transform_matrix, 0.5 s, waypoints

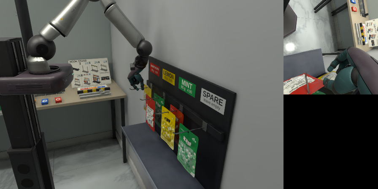R 503 94 1156, 37 10 -92, -78 58 -25, 8, tips 15 30 124, 16 63 125, 6 44 74, -10 40 66, -21 39 60. Camera 438 -947 1522, 7 93 -36, 100 -8 0
matrix: -0.512 -0.776 0.369 0.503 -0.807 0.581 0.103 0.094 -0.295 -0.245 -0.924 1.156; gripper: 0.008; thumb: 0.015 0.030 0.124; index: 0.016 0.063 0.125; middle: 0.006 0.044 0.074; ring: -0.010 0.040 0.066; little: -0.021 0.039 0.060

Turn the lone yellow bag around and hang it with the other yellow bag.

matrix: 0.055 -0.894 0.446 0.531 -0.993 -0.002 0.119 0.227 -0.105 -0.449 -0.887 1.153; ring: -0.010 0.040 0.065; little: -0.021 0.039 0.059
